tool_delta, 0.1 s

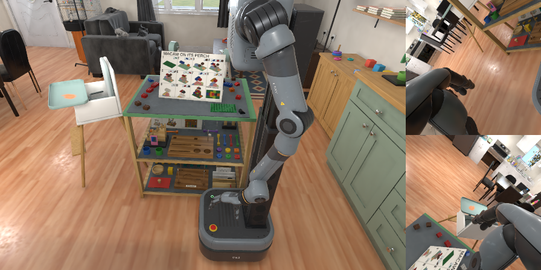R -85 124 1430, 0 100 0, -100 0 1, 96, tips 17 -13 122, 29 106 123, 6 107 125, -13 40 67. L 121 904 657, -20 97 -14, 84 10 -53, 96, tips 17 13 122, 29 -106 123, 6 -107 125, -18 -107 121. Base. Camera 1520, 1 59 81, 100 -2 0

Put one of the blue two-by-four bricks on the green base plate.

R501504500500500500500t500500500r500500500 L499500500500500500500i500500500m500500500 B482500487
